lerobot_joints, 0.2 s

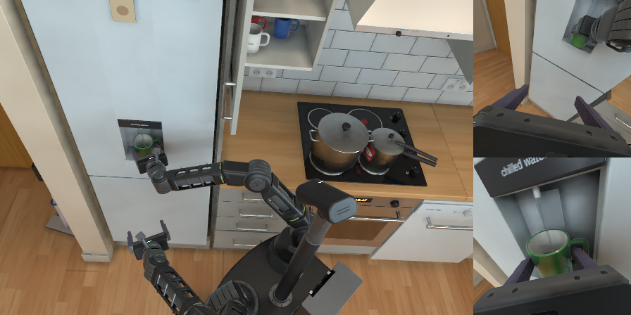R joints -37 50 1 73 85 -61 101, 732 41 1136, 89 -31 -34, -32 -95 1, 78. L joints -15 -29 -28 142 18 19 121, 459 241 1074, 74 -34 -57, -37 -92 7, 110. Torso joints 542. Camera -149 543 2419, 37 -47 -80, -70 -71 9
{"right_j1.pos": -37.5, "right_j2.pos": 49.5, "right_j3.pos": 1.2, "right_j4.pos": 73.5, "right_j5.pos": 85.1, "right_j6.pos": -60.9, "right_j7.pos": 101.3, "right_grip.pos": 71, "left_j1.pos": -14.8, "left_j2.pos": -28.9, "left_j3.pos": -27.8, "left_j4.pos": 142.4, "left_j5.pos": 17.9, "left_j6.pos": 18.9, "left_j7.pos": 120.7, "left_grip.pos": 100, "t1.pos": 541.9}

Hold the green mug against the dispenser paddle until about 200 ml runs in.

{"right_j1.pos": -37.3, "right_j2.pos": 49.5, "right_j3.pos": 1.2, "right_j4.pos": 73.2, "right_j5.pos": 85.3, "right_j6.pos": -61.0, "right_j7.pos": 101.0, "right_grip.pos": 62, "left_j1.pos": -14.8, "left_j2.pos": -28.9, "left_j3.pos": -27.8, "left_j4.pos": 142.4, "left_j5.pos": 17.9, "left_j6.pos": 18.9, "left_j7.pos": 120.7, "left_grip.pos": 100, "t1.pos": 542.1}
